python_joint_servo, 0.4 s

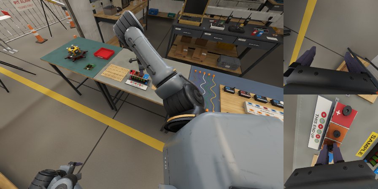R joints 122 40 115 88 43 26 -55, 223 -733 104, -1 0 -100, 20 -98 0, 18. L joints 28 -8 -29 79 22 -108 9, 534 30 20, 0 0 -100, 0 100 0, 94. Torso joints 443. Base. Head -85 55. Camera 166 -72 715, 5 -57 -82, -100 -8 0
right.servo_j([2.136, 0.702, 2.001, 1.533, 0.758, 0.455, -0.966])
right.gripper.move(0.018)
left.servo_j([0.482, -0.143, -0.504, 1.375, 0.377, -1.884, 0.150])
left.gripper.move(0.094)
torso.move(0.443)
base.move(0.000, 0.000, 0.000)
head.move(-1.490, 0.964)

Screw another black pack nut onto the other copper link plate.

right.servo_j([2.292, 0.748, 2.065, 1.569, 0.528, 0.505, -0.254])
right.gripper.move(0.000)
left.servo_j([0.482, -0.142, -0.504, 1.376, 0.377, -1.886, 0.151])
head.move(-1.488, 0.964)
